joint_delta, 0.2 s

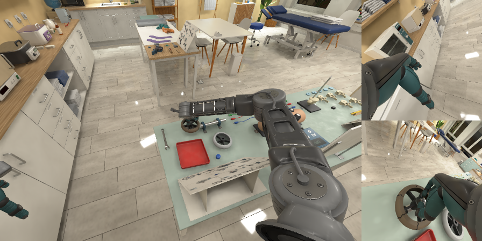R joints 61 79 -86 90 48 -79 115, 452 -629 92, 0 0 -100, -3 -100 0, 8, tips 18 30 106, 18 63 108, 6 43 67, -10 41 60. L joints 81 25 -62 96 49 -97 58, 600 60 391, 0 0 -100, -100 0 0, 96, tips 15 12 123, 21 -106 124, 4 -106 125, -13 -107 122. Torso joints 523. Head -60 47. Camera 200 -69 767, 35 -59 -73, -86 -51 0

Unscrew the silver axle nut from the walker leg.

R501410540374584343672499t500500500i500499500m500500505r500500504 L500500500500500500500500 E501500
